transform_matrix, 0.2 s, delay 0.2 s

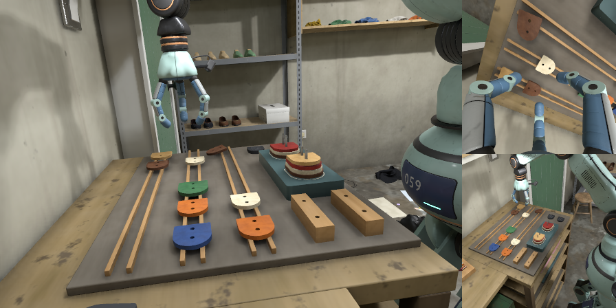R 558 -160 124, 0 0 -100, 0 100 0, 66, tips 0 -41 147, 36 20 147, -35 21 146. Base. Camera 525 537 229, -10 -96 -28, -99 12 -7
matrix: -1.000 0.001 -0.003 0.558 0.001 1.000 0.002 -0.160 0.003 0.002 -1.000 0.124; gripper: 0.066; thumb: 0.000 -0.041 0.147; index: 0.036 0.020 0.147; middle: -0.035 0.021 0.146
base: 0.000 0.000 0.000

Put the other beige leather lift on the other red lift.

matrix: -1.000 0.002 0.005 0.622 0.002 1.000 -0.003 -0.222 -0.005 -0.003 -1.000 0.112; middle: -0.036 0.021 0.146
